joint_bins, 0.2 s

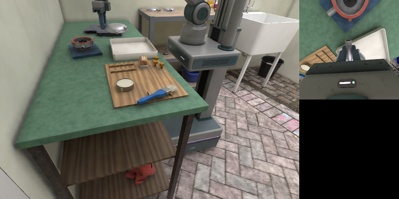R joints -3 27 -11 98 5 55 13, 571 -45 977, 1 -1 -100, -38 -92 0, 18. Torso joints 495. Base. Camera 577 917 1195, -22 -77 -60, -97 25 3

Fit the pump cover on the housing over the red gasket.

130 140 115 111 137 136 169 0 128 128 128 128
